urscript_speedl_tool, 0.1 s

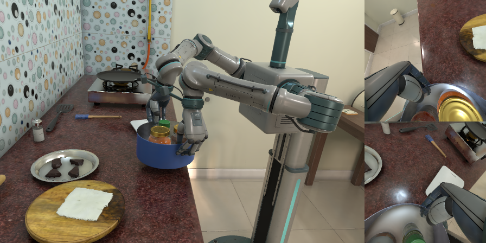R -72 394 908, 9 90 -42, -44 42 79, 0, tips 14 43 121, 20 55 121, 4 60 123, -12 55 118, -28 57 108. L 20 392 741, -33 90 29, -45 -42 79, 0, tips 14 -43 122, 21 -54 121, 4 -57 122, -13 -54 119, -28 -54 107. Camera 501, 3 37 93, 100 -7 0

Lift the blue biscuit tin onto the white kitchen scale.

speedl(in_tool([0.000, 0.000, 0.000, 0.00, 0.00, 0.00]), a=5) # right
rq_move(255) # right
set_thumb([0.000, 0.000, 0.000]) # right
set_index([0.000, 0.000, 0.000]) # right
set_middle([0.000, 0.000, 0.000]) # right
set_ring([0.000, 0.000, 0.000]) # right
set_little([0.000, 0.000, 0.000]) # right
speedl(in_tool([0.000, 0.000, 0.000, 0.00, 0.00, 0.00]), a=5) # left
rq_move(255) # left
set_thumb([0.000, 0.000, 0.000]) # left
set_index([0.000, 0.000, 0.000]) # left
set_middle([0.000, 0.000, 0.000]) # left
set_ring([0.000, 0.000, 0.000]) # left
set_little([0.000, 0.000, 0.000]) # left
